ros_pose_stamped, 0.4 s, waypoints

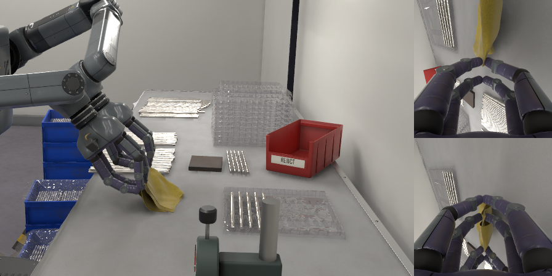R 561 -368 81, 63 0 -78, -78 0 -63, 0, tips 22 -7 177, 22 7 178, -22 10 177, -22 -9 178. L 562 -204 82, 63 0 -78, -78 0 -63, 1, tips 22 10 175, 22 -10 175, -22 -8 174, -22 8 174. Camera 710 -1650 521, 1 97 -25, 100 0 3
right_pose: {position: {x: 0.5613, y: -0.3678, z: 0.0813}, orientation: {x: -0.666, y: 0.669, z: -0.236, w: 0.233}}
right_gripper: {position: 0.0000}
right_thumb: {thumb_x: 0.0219, thumb_y: -0.0070, thumb_z: 0.1774}
right_index: {index_x: 0.0221, index_y: 0.0073, index_z: 0.1777}
right_middle: {middle_x: -0.0221, middle_y: 0.0098, middle_z: 0.1771}
right_ring: {ring_x: -0.0221, ring_y: -0.0094, ring_z: 0.1775}
left_pose: {position: {x: 0.5617, y: -0.2037, z: 0.0815}, orientation: {x: -0.668, y: 0.667, z: -0.235, w: 0.233}}
left_gripper: {position: 0.0009}
left_thumb: {thumb_x: 0.0220, thumb_y: 0.0101, thumb_z: 0.1747}
left_index: {index_x: 0.0221, index_y: -0.0100, index_z: 0.1745}
left_middle: {middle_x: -0.0221, middle_y: -0.0084, middle_z: 0.1741}
left_ring: {ring_x: -0.0221, ring_y: 0.0083, ring_z: 0.1740}

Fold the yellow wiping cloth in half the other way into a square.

right_pose: {position: {x: 0.5173, y: -0.3681, z: 0.0466}, orientation: {x: -0.660, y: 0.664, z: -0.249, w: 0.248}}
right_thumb: {thumb_x: 0.0219, thumb_y: 0.0014, thumb_z: 0.1740}
right_index: {index_x: 0.0221, index_y: -0.0046, index_z: 0.1730}
right_middle: {middle_x: -0.0221, middle_y: -0.0005, middle_z: 0.1732}
right_ring: {ring_x: -0.0221, ring_y: 0.0012, ring_z: 0.1730}
left_pose: {position: {x: 0.5182, y: -0.2037, z: 0.0469}, orientation: {x: -0.662, y: 0.662, z: -0.248, w: 0.249}}
left_gripper: {position: 0.0000}
left_thumb: {thumb_x: 0.0220, thumb_y: 0.0081, thumb_z: 0.1739}
left_index: {index_x: 0.0221, index_y: -0.0069, index_z: 0.1734}
left_middle: {middle_x: -0.0221, middle_y: -0.0068, middle_z: 0.1735}
left_ring: {ring_x: -0.0221, ring_y: 0.0066, ring_z: 0.1732}
